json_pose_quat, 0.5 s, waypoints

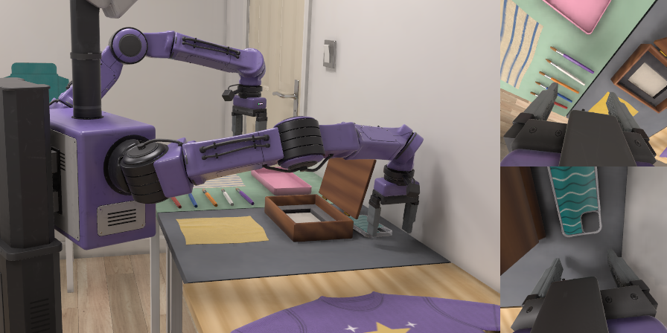R 637 -378 37, 4 12 -99, 96 -29 0, 86. L 566 88 182, 0 0 -100, 0 -100 0, 94. Base. Camera -530 -1329 508, 60 77 -22, 79 -61 3
{"right": {"position": [0.637, -0.378, 0.037], "rotation": [0.037, -0.802, -0.595, -0.050], "gripper": 0.086}, "left": {"position": [0.566, 0.088, 0.182], "rotation": [0.000, -1.000, 0.000, 0.000], "gripper": 0.094}, "base": [0.000, 0.000, 0.000]}

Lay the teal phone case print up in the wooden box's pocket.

{"right": {"position": [0.647, -0.357, 0.040], "rotation": [0.159, -0.781, -0.563, -0.221]}}
